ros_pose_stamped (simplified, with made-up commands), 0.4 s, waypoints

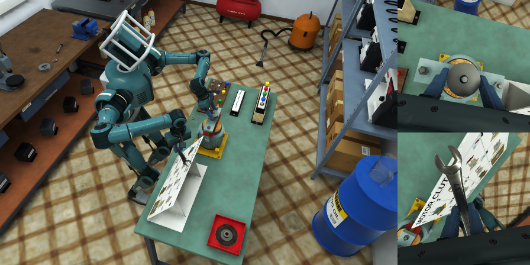R 427 -298 1100, -1 0 -100, -66 -75 0, 17. L 499 59 1023, 49 1 -87, 1 -100 -1, 57. Base. Camera 730 -1039 2150, -18 63 -76, 95 32 4
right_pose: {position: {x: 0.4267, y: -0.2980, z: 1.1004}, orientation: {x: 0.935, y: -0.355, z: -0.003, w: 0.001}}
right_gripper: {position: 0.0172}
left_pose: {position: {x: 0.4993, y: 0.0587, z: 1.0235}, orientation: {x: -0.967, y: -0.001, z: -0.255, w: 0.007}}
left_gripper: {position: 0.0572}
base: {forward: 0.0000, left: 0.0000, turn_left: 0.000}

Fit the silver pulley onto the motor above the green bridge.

right_pose: {position: {x: 0.4268, y: -0.2981, z: 1.1007}, orientation: {x: 0.935, y: -0.355, z: -0.003, w: 0.001}}
right_gripper: {position: 0.0000}
left_pose: {position: {x: 0.4984, y: 0.0583, z: 1.0223}, orientation: {x: -0.967, y: -0.001, z: -0.255, w: 0.007}}
left_gripper: {position: 0.0682}
